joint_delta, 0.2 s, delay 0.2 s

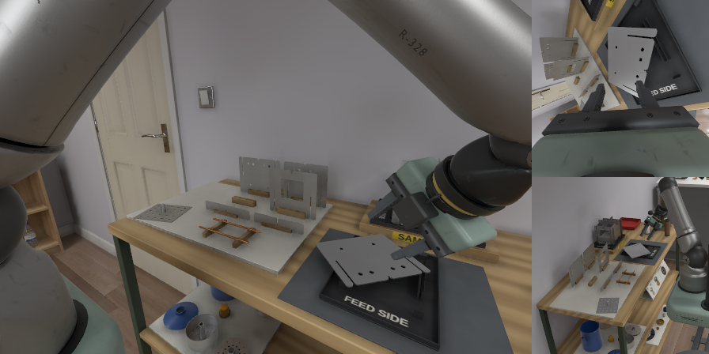R joints 40 36 -24 99 54 76 -54, 417 -342 111, 43 50 -76, -42 -63 -65, 57. Torso joints 507. Base. Camera 36 -361 304, 81 52 -29, 54 -84 -2

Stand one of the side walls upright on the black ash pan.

R592565548513595577439513 B500500500
